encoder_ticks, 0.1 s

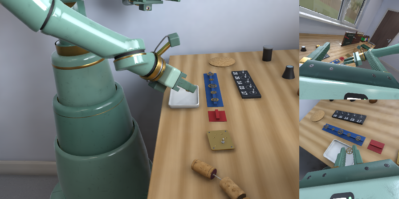R joints -15 20 -25 75 71 -4 121, 310 -193 59, 69 34 -64, 44 -90 0, 21. L joints -22 2 -10 94 120 -67 93, 276 7 264, 41 -91 1, -90 -40 15, 110. Torso joints 512. Camera 178 -866 401, 3 88 -48, 99 -9 -10
1873,2273,1767,2907,2859,2002,3421,21,1802,2071,1931,3112,3416,1282,3106,110,512

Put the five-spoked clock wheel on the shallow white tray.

1943,2323,1605,2870,2898,2073,3417,18,1802,2071,1931,3113,3416,1282,3106,110,512
